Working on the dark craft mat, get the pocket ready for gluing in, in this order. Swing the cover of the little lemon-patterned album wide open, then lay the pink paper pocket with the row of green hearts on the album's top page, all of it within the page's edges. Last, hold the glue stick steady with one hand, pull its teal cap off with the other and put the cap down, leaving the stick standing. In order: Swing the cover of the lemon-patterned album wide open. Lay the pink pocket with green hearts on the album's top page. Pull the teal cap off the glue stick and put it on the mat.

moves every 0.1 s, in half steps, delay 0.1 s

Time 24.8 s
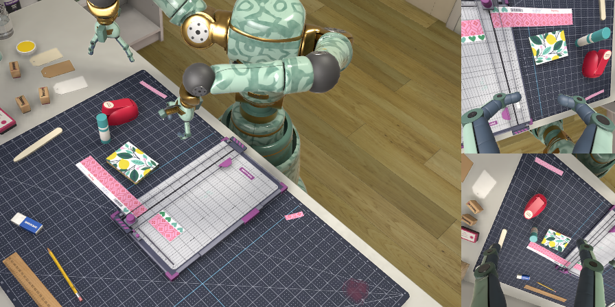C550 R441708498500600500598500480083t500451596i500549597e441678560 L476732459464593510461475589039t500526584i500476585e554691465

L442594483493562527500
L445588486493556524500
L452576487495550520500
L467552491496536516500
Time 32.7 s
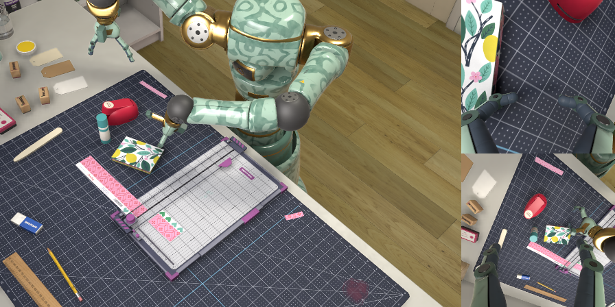C550 R441708498500600500598500480083t500451596i500549597e441678559 L470763485471590532531477592040t500526584i500475585e544713464

L501498476
L501496482
L503486491
L503476497
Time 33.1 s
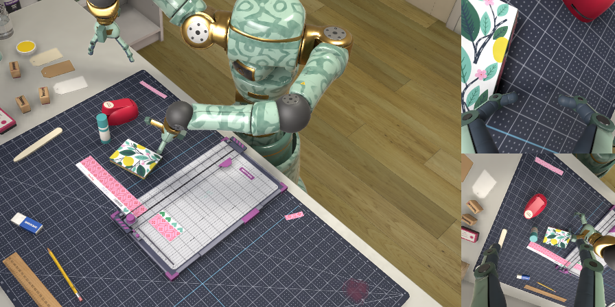C550 R441708498500600500598500480083t500450596i500549597e441678559 L470762480471590532531477592040t500526584i500475585e545714463

L498472490500496503500
L492472473500490506500
L488480449502482510500
L484490432503476511500
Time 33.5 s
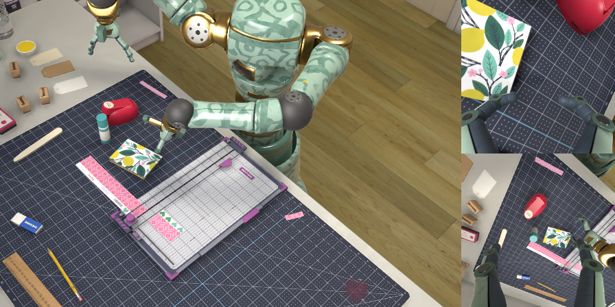C550 R441708498500600500598500480083t500451596i500549597e441678559 L468757476467589531527478594040t500526584i500475585e545712463

L483494428503476511500
L484494432502478513500
L489496451502484510500
L495498470500490506500
